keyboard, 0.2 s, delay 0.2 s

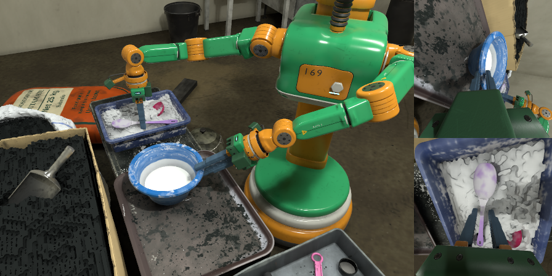R -210 662 889, 2 100 -9, -19 9 98, 26. L -13 605 615, -82 56 6, -56 -83 5, 12. Camera 1118, 0 63 77, 100 0 0

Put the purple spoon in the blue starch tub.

R> r4 L> x12
